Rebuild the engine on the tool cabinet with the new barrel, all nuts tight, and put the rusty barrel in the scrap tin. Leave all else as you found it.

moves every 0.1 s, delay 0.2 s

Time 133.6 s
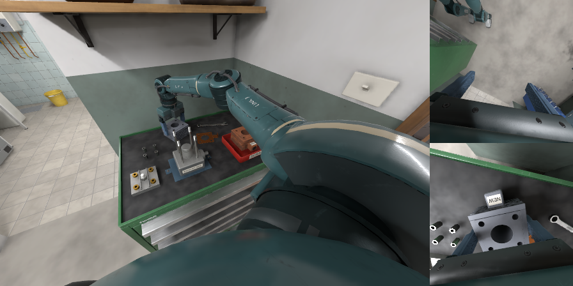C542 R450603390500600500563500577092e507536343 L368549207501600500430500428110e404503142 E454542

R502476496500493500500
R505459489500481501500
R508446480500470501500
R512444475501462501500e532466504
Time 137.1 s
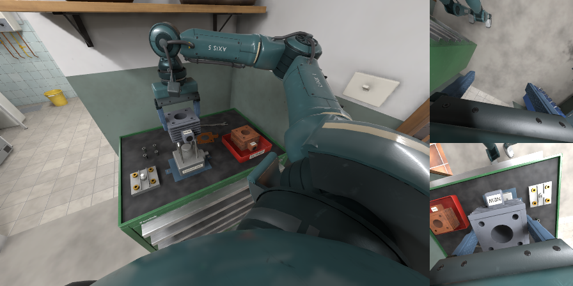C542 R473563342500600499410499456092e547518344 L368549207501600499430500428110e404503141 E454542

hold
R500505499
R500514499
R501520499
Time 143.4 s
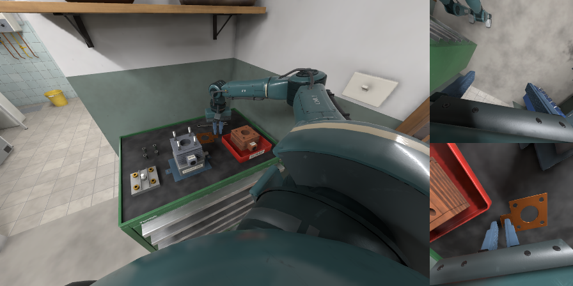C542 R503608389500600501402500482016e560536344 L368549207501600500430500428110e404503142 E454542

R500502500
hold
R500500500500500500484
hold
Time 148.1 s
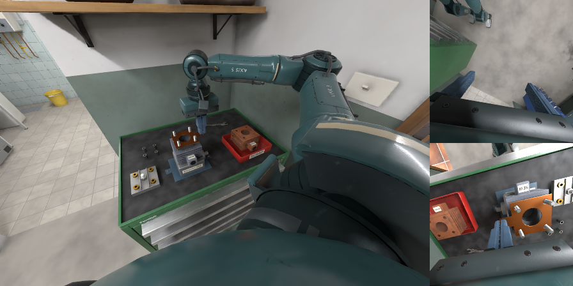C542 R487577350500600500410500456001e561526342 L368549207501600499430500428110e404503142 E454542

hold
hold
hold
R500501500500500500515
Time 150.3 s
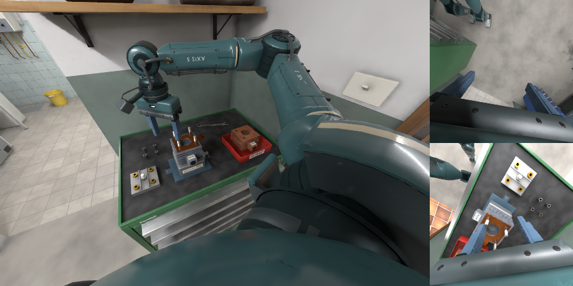C542 R458571335499600500408499538073e533516345 L368549207501600499430500428110e404503142 E454542

R470539485500526500500e466510496
R472541485500524501500e467514495
R474540486500523501500
R479532489500519501500
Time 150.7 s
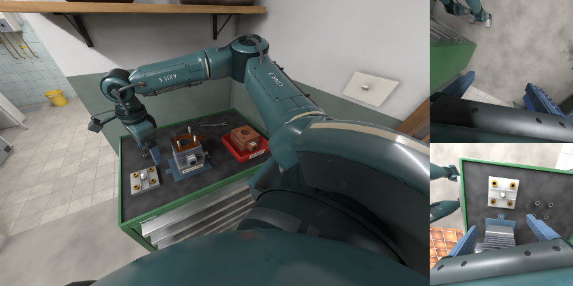C542 R444584328500600500432500573109e516519343 L368549207501600499430500428110e404503142 E454542

R485522493500513500500
R492511497500507500500
hold
hold
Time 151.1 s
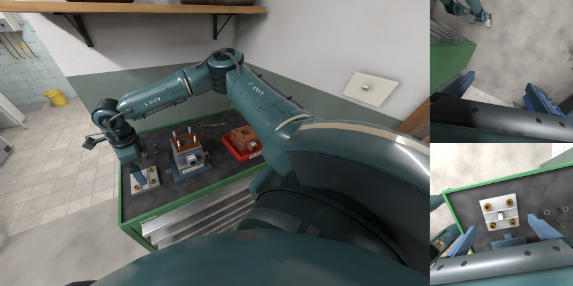C542 R434598323500600500455500589110e505524341 L368549207501600499430500428110e404503142 E454542

hold
hold
R501509499501499501500
R501518499
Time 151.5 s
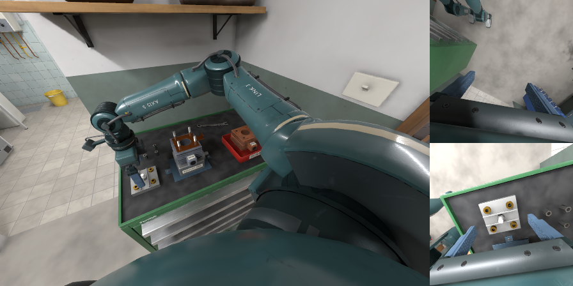C542 R434599323499600500457500590110e504525340 L368549207501600499430500428110e404503142 E454542

R501521500
R500520500
R500520500
R500518500
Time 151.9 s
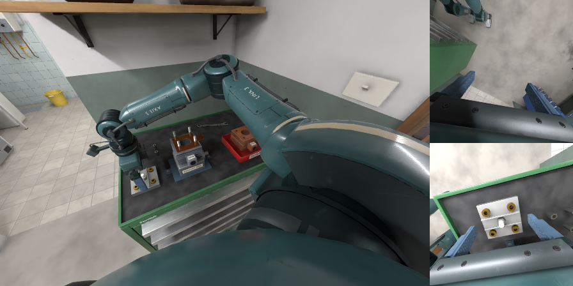C542 R434605323499600501456499590110e504528341 L368549207501600499430500428110e404503142 E454542

R500510500
R500503500
hold
R500500500500500500460
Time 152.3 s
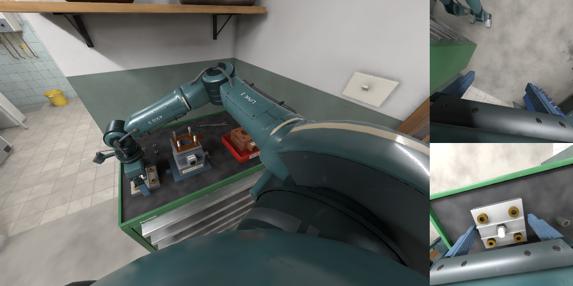C542 R434612323499600501456499590110e502531341 L368549207501600499430500428110e404503142 E454542

R500500500500500500460
R500500500500500500460
R500500500500500500460
R500500500500500500490
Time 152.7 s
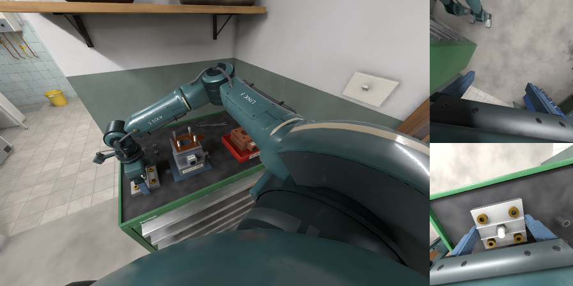C542 R434612323499600501456499590093e502531341 L368549207501600500430500428110e404503142 E454542

R500500500500500500490
R500500500500500500490
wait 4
R501489500
R502479501
R504472503
R507470504
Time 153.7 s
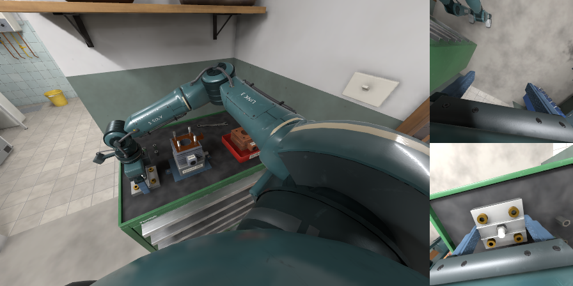C542 R434611323499600501456499590091e503531341 L368549207501600499430500428110e404503141 E454542

R510471505
R511473505e513484502
R511474505e514485502
R511473506e514487502
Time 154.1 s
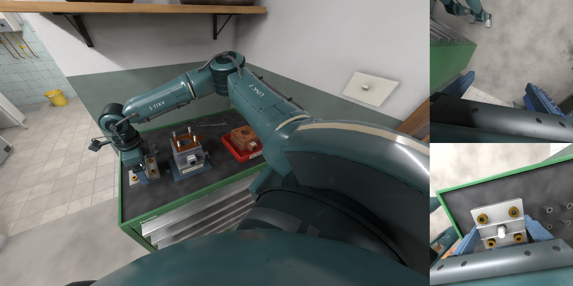C542 R437599324498600501456499590091e508525342 L368549207501600499430500428110e404503142 E454542

R511473506e516488502
R511473506e514489501
R511474506e514488500
R511474506
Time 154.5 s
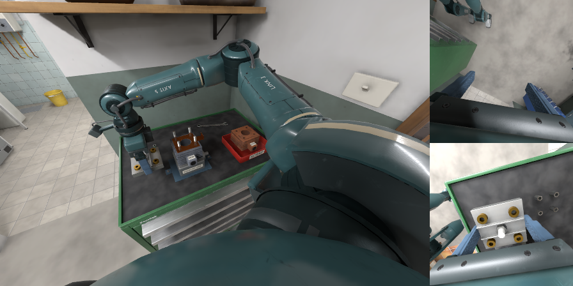C542 R442588327498600501456499590091e514519343 L368549207501600499430500428110e404503141 E454542

R511474506
R512473506
R512474506
R513476507
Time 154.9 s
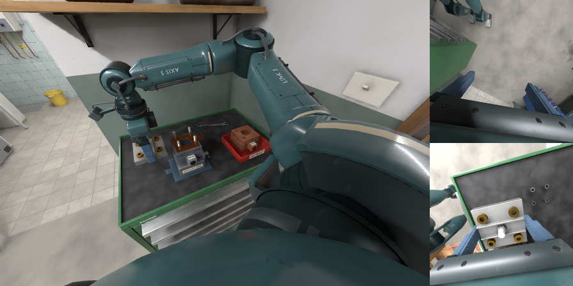C542 R447577329498600501456499590091e521515343 L368549207501600500430500428110e404503142 E454542

R517480509499500499500
R520484511
R523490512
R524495512
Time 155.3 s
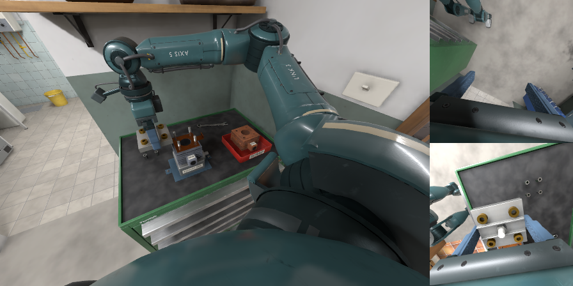C542 R453567333499600500456499590091e528512343 L368549207501600500430500428110e404503142 E454542

R525498513
R525499513
R523502512e524503499
R521505511
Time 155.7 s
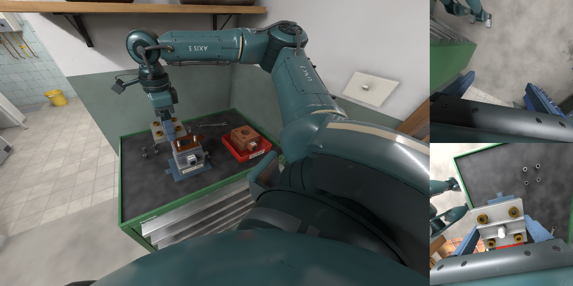C542 R463565338499600500456500590091e538513344 L368549207501600500430500428110e404503142 E454542

R514509507
R507512503
R502509501
hold
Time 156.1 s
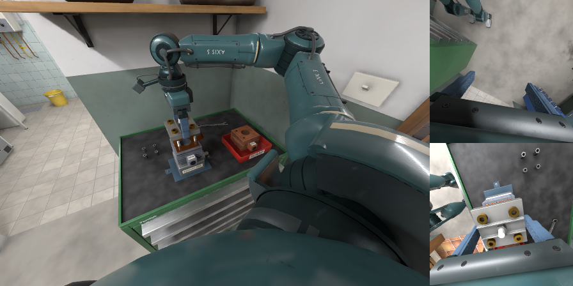C542 R472567343499600500456500590091e547516344 L368549207501600500430500428110e404503142 E454542

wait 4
R499498500
hold
hold
hold
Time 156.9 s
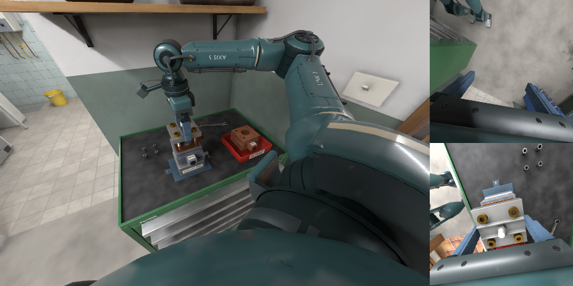C542 R472570343499600500456500590091e547517344 L368549207501600499430500428110e404503141 E454542

R500501499
R500503498501501501500
R501504499
R501504500
R500503500
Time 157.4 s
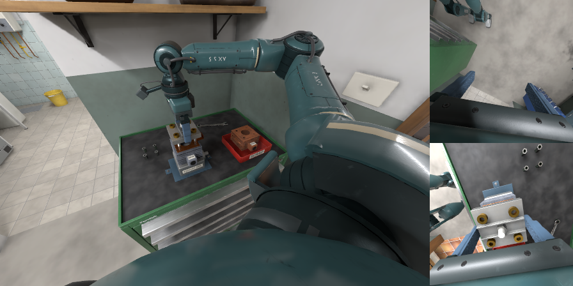C542 R472571343498600501457499590091e548517344 L368549207501600499430500428110e404503142 E454542

hold
hold
hold
R500503500
R500508500
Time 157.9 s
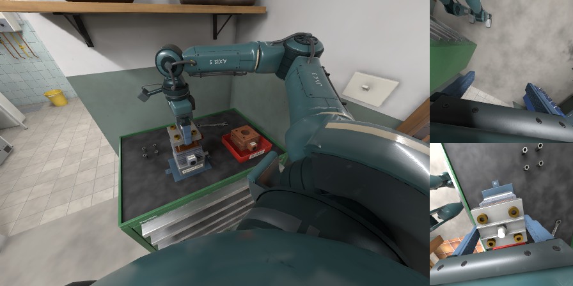C542 R472573343498600501457499590091e548518344 L368549207501600499430500428110e404503142 E454542

R500510499
R500509499
R500508500
R500508500
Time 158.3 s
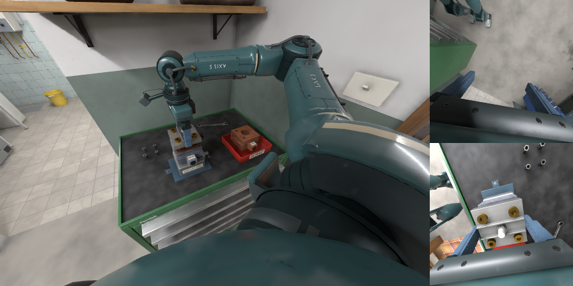C542 R472576342498600501457499590091e548519344 L368549207501600499430500428110e404503141 E454542

R500507500
R501506500
R500503500
hold
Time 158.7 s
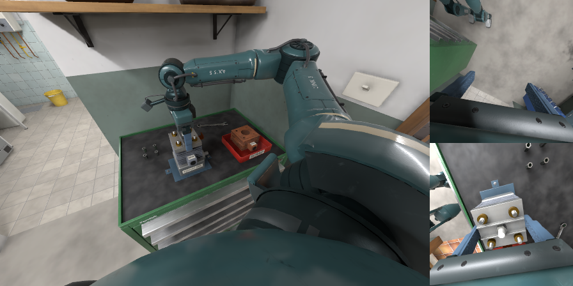C542 R472580343498600501457499590091e548521345 L368549207501600499430500428110e404503141 E454542

R500499499
hold
hold
R500499500
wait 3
R500500500
hold
hold
R500501500500500500519
hold
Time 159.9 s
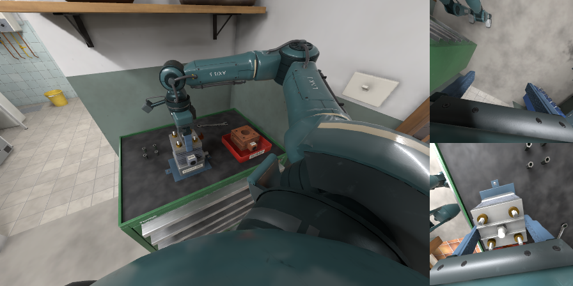C542 R472581343498600501457499590091e548521345 L368549207501600500430500428110e404503142 E454542

hold
hold
hold
hold
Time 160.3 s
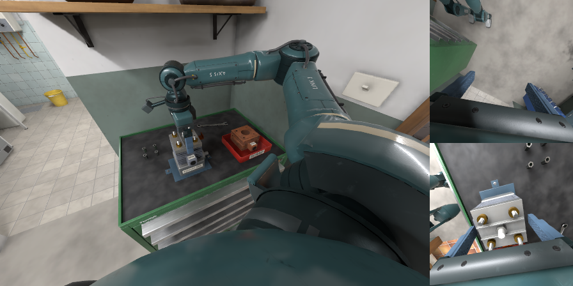C542 R472581343498600501457499590110e548521345 L368549207501600500430500428110e404503142 E454542

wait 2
R500488500
R499477501
R495474502500503500500
R489477504499507500460e489486498
R479485508499514500460
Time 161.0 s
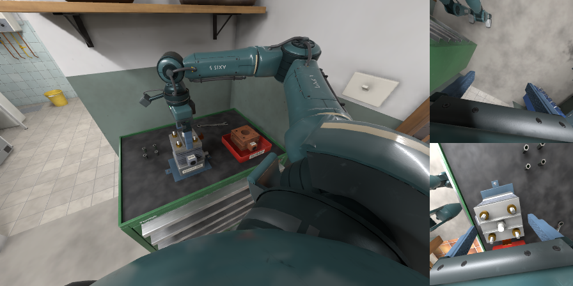C542 R472575343498600501457499590110e548520345 L368549207501600500430500428110e404503142 E454542

R469494511500521500460
R462503513500525499460
R461510514500526499460
R466522513500524500460
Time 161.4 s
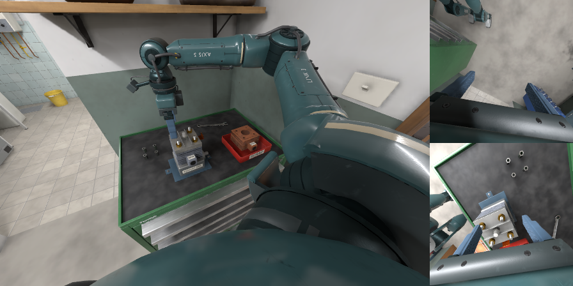C542 R462570347499600500480500598083e539515344 L368549207501600499430500428110e404503142 E454542

R472533511501520500460
R475541509501517500461
R476545508500515501500
R477546508500515501500
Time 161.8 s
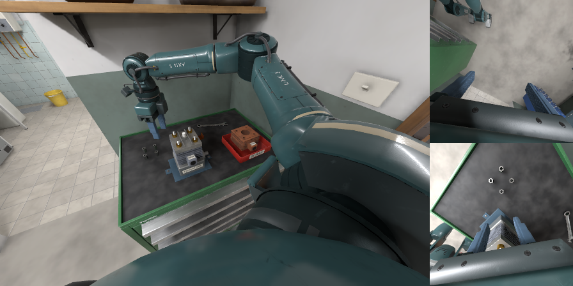C542 R447580352500600500514500599047e523517344 L368549207501600499430500428110e404503142 E454542

R479544509501515500500e473520496
R483535507501512500500e478515495
R488525504500508501500
R494513502500504501500
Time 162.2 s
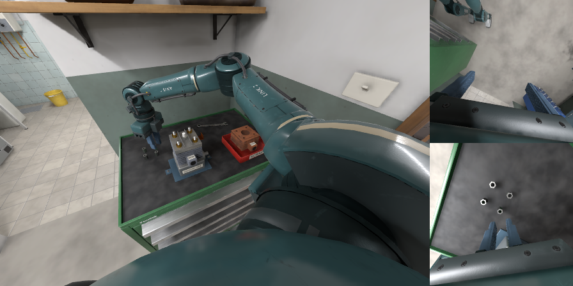C542 R438600355500600500536500593022e511527343 L368549207501600499430500428110e404503141 E454542

hold
hold
hold
hold
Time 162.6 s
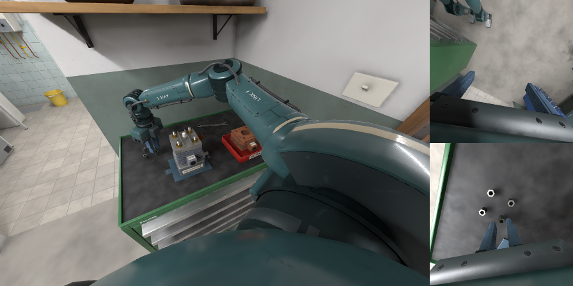C542 R435604356499600500541501591022e507530342 L368549207501600500430500428110e404503141 E454542

R500507500500499500500
R500513501
R500516500501499500500
R500513500
R500508500
